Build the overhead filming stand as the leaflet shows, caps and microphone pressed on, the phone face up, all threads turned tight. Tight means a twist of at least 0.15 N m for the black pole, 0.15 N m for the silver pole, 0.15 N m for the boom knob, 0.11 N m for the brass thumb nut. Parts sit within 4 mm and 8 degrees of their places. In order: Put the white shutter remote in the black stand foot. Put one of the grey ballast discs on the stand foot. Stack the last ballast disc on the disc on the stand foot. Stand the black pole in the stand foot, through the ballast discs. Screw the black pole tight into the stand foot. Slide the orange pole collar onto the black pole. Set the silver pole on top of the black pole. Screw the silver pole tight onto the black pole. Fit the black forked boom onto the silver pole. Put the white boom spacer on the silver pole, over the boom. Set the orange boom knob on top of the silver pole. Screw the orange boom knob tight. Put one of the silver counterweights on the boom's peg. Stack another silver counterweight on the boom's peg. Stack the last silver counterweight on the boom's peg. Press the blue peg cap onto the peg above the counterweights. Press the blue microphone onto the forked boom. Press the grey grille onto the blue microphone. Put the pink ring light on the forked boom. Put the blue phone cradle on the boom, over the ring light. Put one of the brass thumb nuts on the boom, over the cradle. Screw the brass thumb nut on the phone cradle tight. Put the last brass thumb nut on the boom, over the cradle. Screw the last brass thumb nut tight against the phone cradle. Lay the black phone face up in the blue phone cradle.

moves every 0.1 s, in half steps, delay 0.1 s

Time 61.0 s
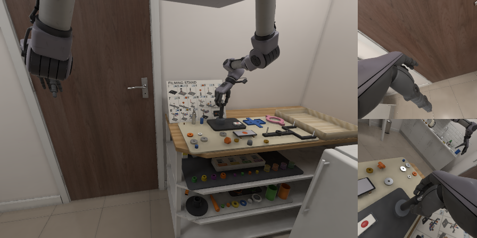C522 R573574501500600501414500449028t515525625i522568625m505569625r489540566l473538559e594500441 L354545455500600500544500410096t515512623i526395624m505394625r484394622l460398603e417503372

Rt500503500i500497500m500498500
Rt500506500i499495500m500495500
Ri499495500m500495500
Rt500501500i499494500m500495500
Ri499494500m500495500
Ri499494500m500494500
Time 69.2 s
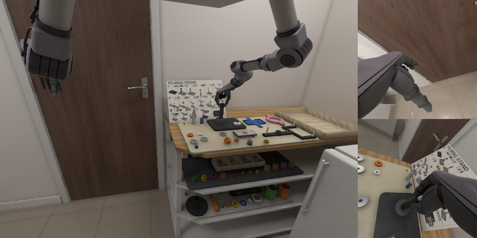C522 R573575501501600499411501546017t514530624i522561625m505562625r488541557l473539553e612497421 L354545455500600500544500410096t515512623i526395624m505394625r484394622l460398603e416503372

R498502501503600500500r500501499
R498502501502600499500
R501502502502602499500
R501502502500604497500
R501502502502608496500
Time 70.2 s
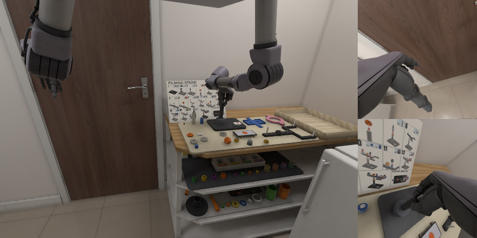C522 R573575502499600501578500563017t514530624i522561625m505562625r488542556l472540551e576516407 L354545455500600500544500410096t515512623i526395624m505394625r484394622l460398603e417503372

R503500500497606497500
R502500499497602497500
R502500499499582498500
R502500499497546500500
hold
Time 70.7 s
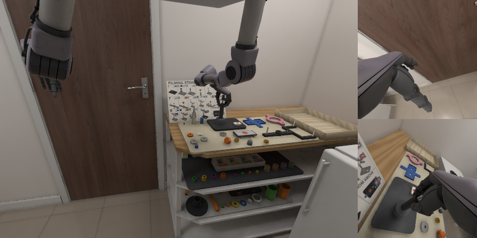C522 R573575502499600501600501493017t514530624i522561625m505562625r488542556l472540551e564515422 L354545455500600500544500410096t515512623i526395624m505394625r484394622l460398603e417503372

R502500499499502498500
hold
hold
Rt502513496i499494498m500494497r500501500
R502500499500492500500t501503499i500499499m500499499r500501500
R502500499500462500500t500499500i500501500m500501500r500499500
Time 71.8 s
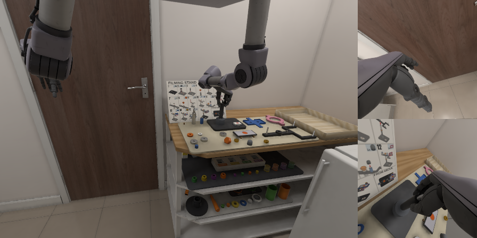C522 R573575502500600499581500558022t514527625i522564625m505564625r488542556l472540551e576516407 L354545455500600500544500410096t515512623i526395624m505394625r484394622l460398603e416503372

R497500500501392502500t501496499r500499505l500499504
R497498500501392502500t501499500i500502500r500500507l500499505
R499498498501390502500t501501500r500499506l500499505
R500498500501392502500l500499504
R500498500500398503500r500499503
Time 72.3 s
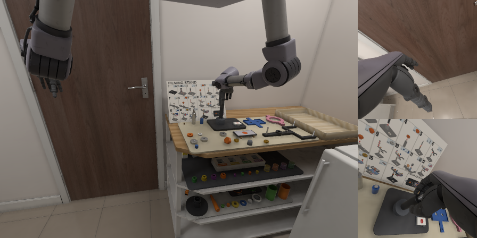C522 R573575501501600499506501600029t515524624i522568625m505569625r489541563l473538556e594510401 L354545455500600500544500410096t515512623i526395624m505394625r484394622l460398603e416503372

R500498500500400503500
R501498502500402503500l500500501
R503498500500402503500
R500496500500402503500
R500496500500396503500
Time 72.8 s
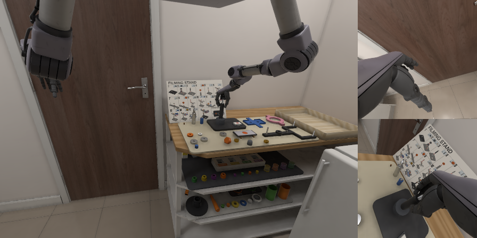C522 R573575501501600500420501560028t515525625i522568625m505569625r489540566l473538559e613498417 L354545455500600500544500410096t515512623i526395624m505394625r484394622l460398603e416503372

R498496501498392501500
R498496501498390501500
R498496501497394503500
R500498500496404501500
R497498500497430500500
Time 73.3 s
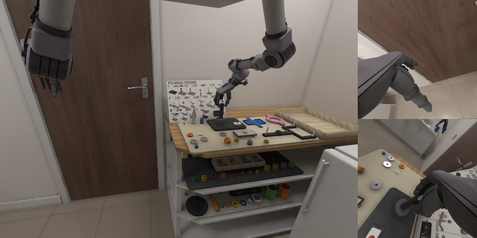C522 R573575501500600501405500470028t515525625i522568625m505569625r489540566l473538560e598499438 L354545455500600500544500410096t515512623i526395624m505394625r484394622l460398603e417503372

R497498500497468500500
R502498499
hold
hold
hold
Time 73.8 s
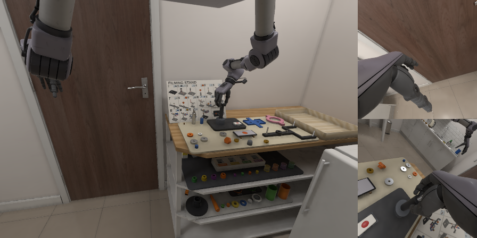C522 R573575501500600500414500449028t515525625i522568625m505569625r489540566l473538560e593500441 L354545455500600500544500410096t515512623i526395624m505394625r484394622l460398603e417503372

Rt500503500i500498500m500498500
Rt500506500i499495500m500495500
hold
Rt500500499i499494500m500495500
Rt500499500i499494500m500495500
Ri499494500m500495500
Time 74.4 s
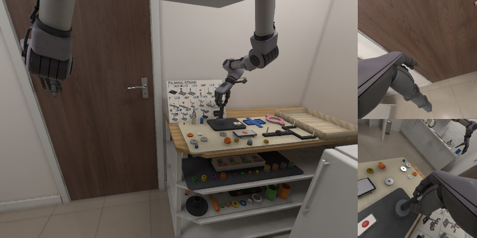C522 R573575501500600500414500449020t515527624i522562626m505563626r489540566l473538560e593500441 L354545455500600500544500410096t515512623i526395624m505394625r484394622l460398603e416503372

Rt500502500i500499500m500499500
Rt501511497i500497498m500498498r500500499l500500499
Rt501518495i500494497m500495497r500500497l500500497
Rt502520493i499491496m500492496
R500500500500508500500t502518495i499490497r500500497
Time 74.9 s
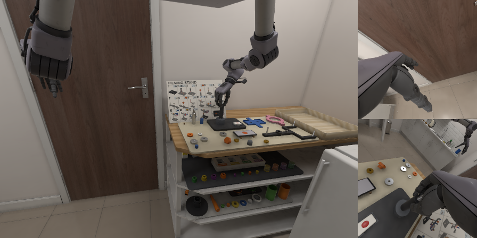C522 R573575501500600500414500449017t515529624i522561625m505562625r489540564l473538557e593500441 L354545455500600500544500410096t515512623i526395624m505394625r484394622l460398603e416503372

R500500500500540500500t502518495m500491497r500500497l500500498
R498500501502574499500l500500498
R500500500503594500500i499490497m500492497r500500497l500500498
R500502500501602502500r500501497l500500498
R500502500501608502500
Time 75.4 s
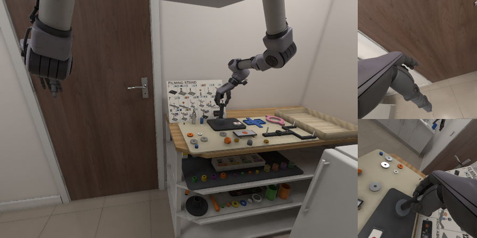C522 R573575501501600500401501511017t515529624i522561625m505561625r489540559l473538554e608498427 L354545455500600500544500410096t515512623i526395624m505394625r484394622l460398603e416503372

R500502500500606500500r500501498l500501498
R501502502503602500500
R501502502503600500500r500501498l500501498
R500500500503596500500
R501502502502598499500
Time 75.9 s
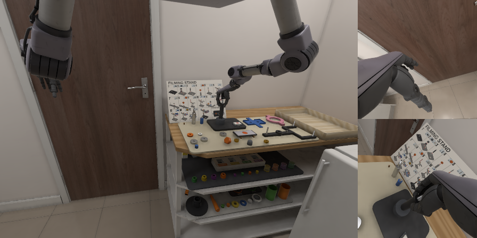C522 R573575501500600499442500581017t515529624i522561626m505561625r488541557l473539552e611500411 L354545455500600500544500410096t515512623i526395624m505394625r484394622l460398603e416503372

R501502502502600499500r500501499l500501499
R501502502500606497500
R501502502500606497500
R503500500500608497500
R503500500500608497500
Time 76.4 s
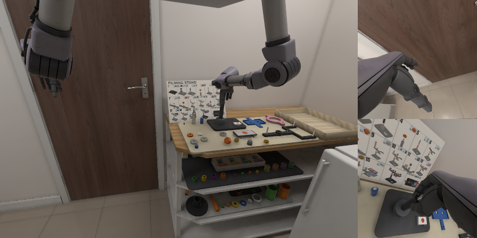C522 R573575502499600500531501595017t515529624i522561626m505562625r488543556l472540551e592511401 L354545455500600500544500410096t515512623i526395624m505394625r484394622l460398603e417503372

R503502500500608497500
R502502499500608497500
R502500499499606498500
R502500499499604498500
R502500499499592498500
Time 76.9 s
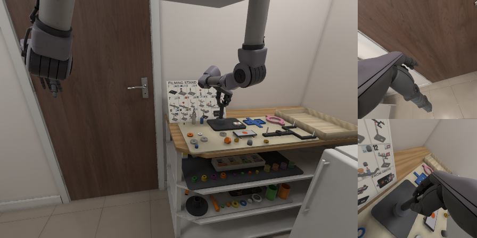C522 R573575502499600501598500520017t515529624i522561626m505561625r488543556l472540551e567516417 L354545455500600500544500410096t515512623i526395624m505394625r484394622l460398603e417503372

R500500497497566500500
R500500497497530500500
hold
hold
Rt502516495l500501500
R499500498500492500500t501507498i500496499m500497499
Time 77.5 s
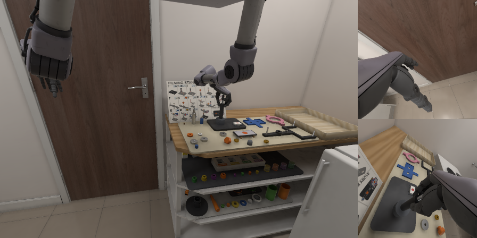C522 R573575502500600500600500490017t515529624i522561626m505561625r488543556l472540551e564514425 L354545455500600500544500410096t515512623i526395624m505394625r484394622l460398603e417503372

R499500498500462500500t500499500i500501500m500501500l500499500
R499500498500428500500l500499500
R499502498500406500500m500501500
R498502501500396500500t499499500i500500499m500501500
R498500501501394502500t500498500i500501500m500502500
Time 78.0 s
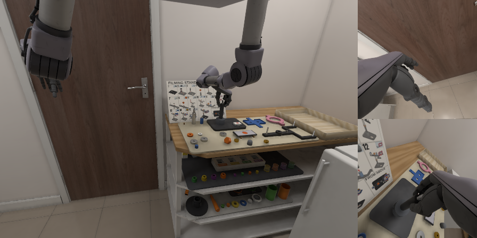C522 R573575501500600500591500541021t515527624i522563626m505563625r488543556l472539551e572516410 L354545455500600500544500410096t515512623i526395624m505394625r484394622l460398603e416503372

R499498498501390502500t500495500i500505500m500505500r500499502l500500501
R499498498501390502500t500496500i501507500m500505500r500499505l500499504
R497498500501392502500t500499500r500499505l500499505
R498498501501392502500t500502500i500502500r500499505l500499505
R500498500501392502500i500499500r500499505l500499505
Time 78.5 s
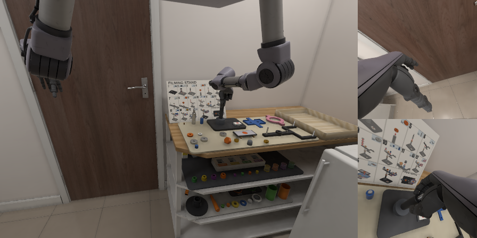C522 R573575501500600499517501599031t515523624i523570626m505568626r488541560l473538555e594510401 L354545455500600500544500410096t515512623i526395624m505394625r484394622l460398603e416503372

R500496500501396502500r500499505
R500496500501400502500
R500498500501402502500
R500498500500402503500
R500496500500400503500
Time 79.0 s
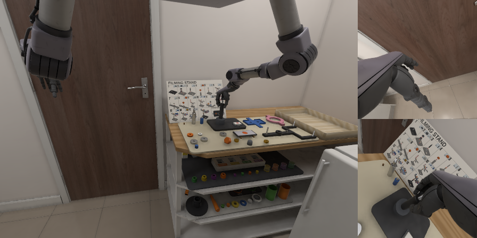C522 R573576501501600500432501573028t515525624i522569626m505569626r489540566l473538559e611499413 L354545455500600500544500410096t515512623i526395624m505394625r484394622l460398603e416503372

R500494500500396503500
R500496503500394503500
R500496503500390503500
R498496501498396501500
R500498500498402501500
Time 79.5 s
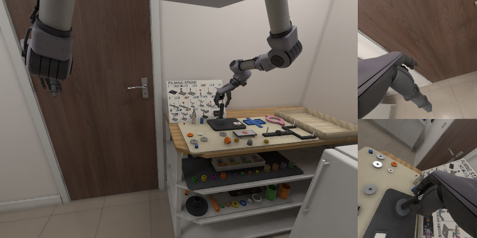C522 R573575501500600501400501497028t515525624i522569626m505569626r489540566l473538559e606498430 L354545455500600500544500410096t515512623i526395624m505394625r484394622l460398603e417503372

R497498500498430501500
R498498501500464500500
R502500499499490498500
hold
Ri500499500m500499500
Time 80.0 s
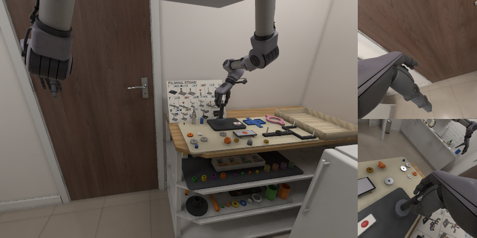C522 R573575501500600500414500449028t515525624i522569626m505569626r489540566l473538559e593500441 L354545455500600500544500410096t515512623i526395624m505394625r484394622l460398603e417503372

Rt500504500i500495500m500496500
Rt500505500i499494500m500494500
Rt500505500i499494500
Rt500499500i499494500m500494500
Rt500499500i499494500m500494500
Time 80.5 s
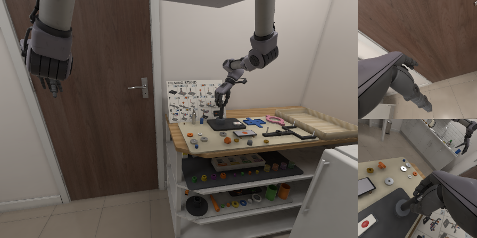C522 R573575501500600500414500449020t515528625i522562626m505563626r489540566l473538559e593500441 L354545455500600500544500410096t515512623i526395624m505394625r484394622l460398603e416503372

Rt500504499i500498499m500499499
Rt501513497i500497498m500498498r500500499l500500499
Rt501520494i500494497m500495496r500500497l500500497
Rt502522493i499491497m500492496
Rt502520494r500500497
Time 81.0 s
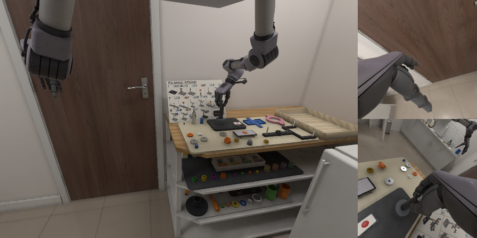C522 R573575501500600500414500449017t515529624i522561625m505562625r489540564l473538557e593500441 L354545455500600500544500410096t515512623i526395624m505394625r484394622l460398603e416503372

R497498500500522500500t502519494r500500497l500500498
R497500500500558500500l500500498
R498500501500588500500r500500497l500500498
R498500501501600502500r500501497l500501498
R498500501503606500500
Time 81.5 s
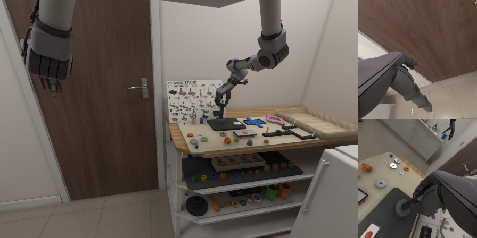C522 R573575501501600499400501492017t515530624i522561625m505562625r489540560l473538554e606498429 L354545455500600500544500410096t515512623i526395624m505394625r484394622l460398603e416503372

R498500501503606500500
R498500501503606500500i499490497r500501498l500501498
R498500501501600502500
R500500503503598500500
R500500503502596499500
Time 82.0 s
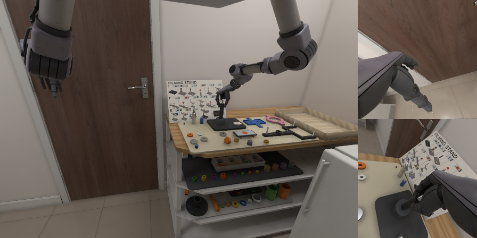C522 R573575501500600499429501570017t514530624i522561625m505562625r488542557l472539552e612499412 L354545455500600500544500410096t515512623i526395624m505394625r484394622l460398603e416503372

R500500503502598499500r500501499l500501499
R501500502502602499500
R501500502500606497500
R501500502500608497500
R501500502500608497500
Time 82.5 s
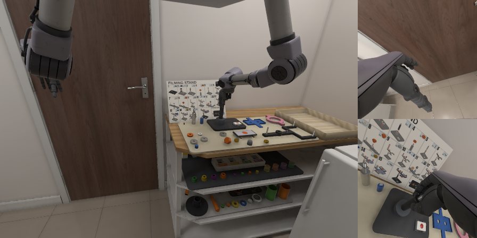C522 R572575502498600499521501598017t514530624i522561626m505562625r488543556l472540551e589512401 L354545455500600500544500410096t515512623i526395624m505394625r484394622l460398603e417503372

R503500500499608496500
R503500500499606496500
R503500500497608497500
R502498499499606498500
R502498499499602498500
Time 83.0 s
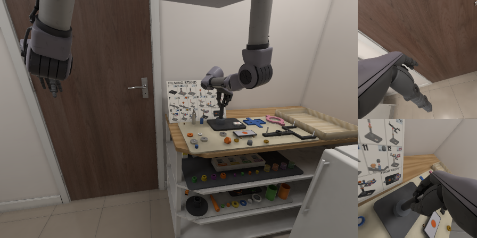C522 R573575502499600501593501537017t514530624i522561626m505562625r488543556l472540551e568516415 L354545455500600500544500410096t515512623i526395624m505394625r484394622l460398603e417503372

R502498499499582498500t504518494i499490496
R502498499496546498500
hold
hold
R502498499500498500500t502517495i499490497m500493498
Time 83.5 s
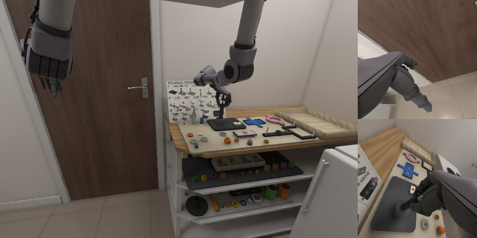C522 R573575502500600500600500490017t516530624i522561625m505562625r488543556l472540551e563514425 L354545455500600500544500410096t515512623i526395624m505394625r484394622l460398603e417503372

R500498500500492500500t501508498i500496499m500497499
R500498500500464500500t499500500i500501500m500501500
R500500500500430500500t500499500
R499500498500408500500m500501500
R499500498501396502500t500499500i500501500m500501500
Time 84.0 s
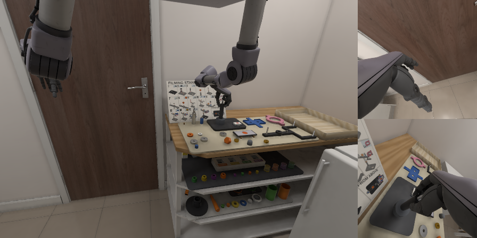C522 R573575502500600500599500516020t516528624i522563626m505563625r488543556l472540551e566515419 L354545455500600500544500410096t515512623i526395624m505394625r484394622l460398603e416503372

R499500498501394502500t499499500i500501500m500502500
R500500500501390502500t499496500i500504500m500504500
R498498501501392502500t500497500i500503500
R499498498501394502500
R499500498501392502500t500501500i500502500r500498505l500499504
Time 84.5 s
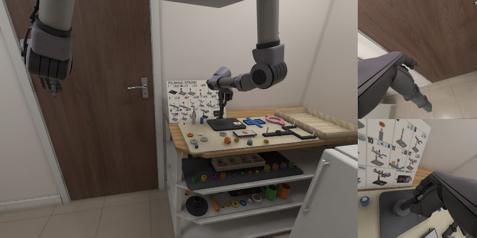C522 R573575502500600499536501593027t516525624i522567626m505567625r488543556l472540551e589512401 L354545455500600500544500410096t515512623i526395624m505394625r484394622l460398603e416503372

R499500498501392502500t499501500m500501500r500499505l501497505
R500498500501394502500r500500506l501498506
R500498500500400503500r500499505l500499505
R502498499500402503500r500499505l500500504
R502498499498402501500r500498504
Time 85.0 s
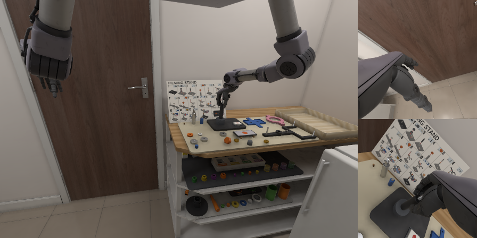C522 R573576501501600500453501588028t515525624i522568626m505568625r488542562l473538557e607504406 L354545455500600500544500410096t515512623i526395624m505394625r484394622l460398603e416503372

R502498499498400501500
R498496501500398503500
R498496501498394504500
R500496500497390503500
R500498500498396501500
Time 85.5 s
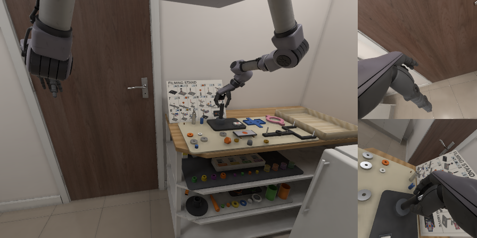C522 R573576501501600501400501506028t515525624i522568626m505568625r489540566l473538559e606498430 L354545455500600500544500410096t515512623i526395624m505394625r484394622l460398603e417503372

R500498500498404501500
R497498500497428500500
R497498500497466500500
hold
hold
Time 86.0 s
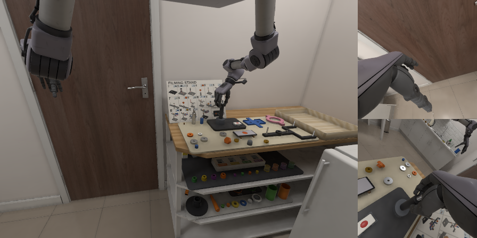C522 R573575501500600501414500449028t515525624i522568626m505568625r489540566l473538559e594500441 L354545455500600500544500410096t515512623i526395624m505394625r484394622l460398603e417503372

Rt500501500i500499500
Rt500504500i500495500m500496500
Rt500505500i499494500m500495500
Rt500503500i499494500m500495500
Rt500500499i499494500m500495500
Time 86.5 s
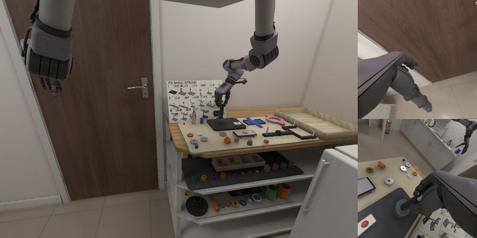C522 R573575501500600500414500449022t515527625i522563626m505564625r489540566l473538559e593500441 L354545455500600500544500410096t515512623i526395624m505394625r484394622l460398603e416503372

Rt500499500i499494500m500495500
Ri500499500m500495500
Rt500504499i500497498m500499499
Rt501510498i500496498m500499499r500500499l500500499
Rt501513497i499493498m500497498r500500497l500500497
Rt501509498i500494499m500497499
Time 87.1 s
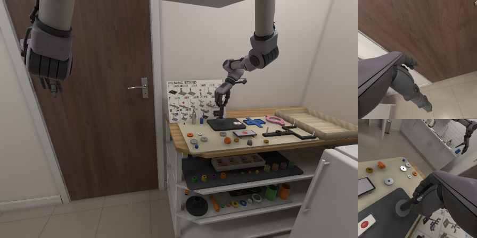C522 R573575501500600500414500449018t515528624i522561626m505561625r489540565l473538558e593500441 L354545455500600500544500410096t515512623i526395624m505394625r484394622l460398603e416503372

R500500500500524500500r500500497
R500500500500562500500r500500497l500500498
R500500500500592500500t501509498l500500498
R500500500500608500500t501510498i499493498m500496498r500500497l500500498
R500500500500612500500t502511498m500495498r500501497l500501498
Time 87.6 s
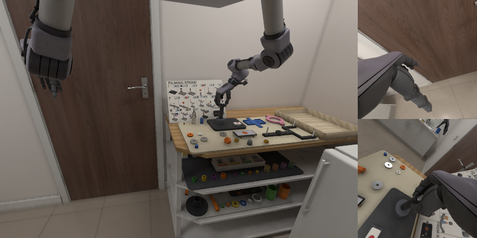C522 R573575501501600500400501495018t514528624i522561626m505562625r489540561l473538555e603499433 L354545455500600500544500410096t515512623i526395624m505394625r484394622l460398603e416503372

R501502502503608500500t502512497i499492497l500501498
R501502502503606500500r500501498l500501498
R500500500503602500500r500501498l500501498
R500500500503602500500
R500500500503602500500
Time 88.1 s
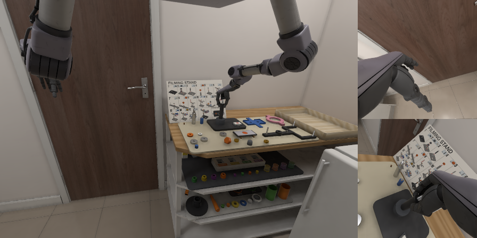C522 R573575501500600499438501579017t515529624i522561626m505562625r488541557l473539552e611500412 L354545455500600500544500410096t515512623i526395624m505394625r484394622l460398603e416503372

R500500500502604499500r500501499l500501499
R501500502502608499500
R501500502502612499500
R501500502500614497500
R503500500500616497500
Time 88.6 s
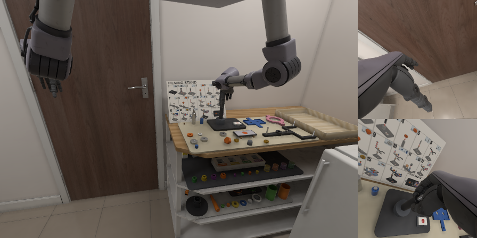C522 R573575502499600500530501595018t513529624i522561626m505562626r488543556l472540551e592511401 L354545455500600500544500410096t515512623i526395624m505394625r484394622l460398603e416503372

R504500499500608497500t504511497m500493497
R505500496500596497500
R502500496499562498500
R500500497499524498500
hold
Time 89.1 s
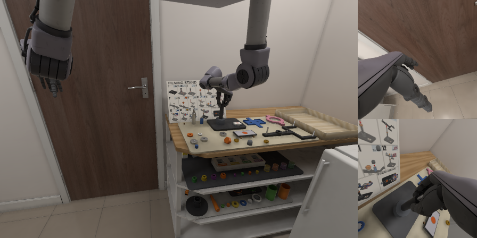C522 R573575502500600501588500547017t514529624i522560626m505562625r488543556l472540551e572516410 L354545455500600500544500410096t515512623i526395624m505394625r484394622l460398603e417503372

hold
hold
R500500497498502501500t505518495i499490497m500491496
R500500497498516501500t506526491i499486495m500487494
R500500497500530500500i499485495
R500500497500536500500m500487494
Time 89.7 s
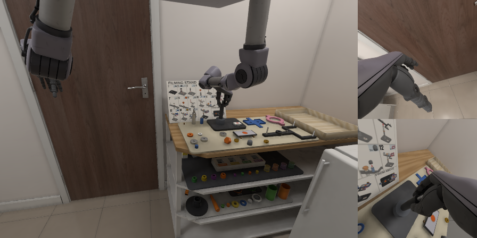C522 R573575502500600500591500542017t514529624i522560626m505562625r488543556l472540551e570516412 L354545455500600500544500410096t515512623i526395624m505394625r484394622l460398603e416503372

R500500497498540501500
R500500497498540501500t506526490
R500500497498540501500
R502500496498540501500
R501500494497536500500
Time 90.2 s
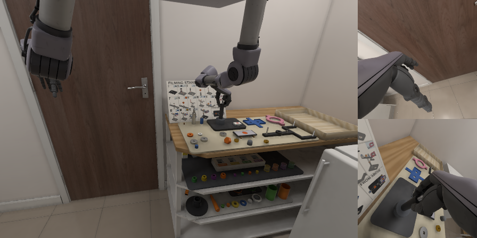C522 R573575502500600501600500508016t512529624i522559626m505562625r488543556l472540551e565515420 L354545455500600500544500410096t515512623i526395624m505394625r484394622l460398603e417503372

R501502494497524500500t507525491m500485493
hold
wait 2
Rt504513497i499494498m500492497
Rt499500500i500501500m500499500
R499500493t500499500m500501500
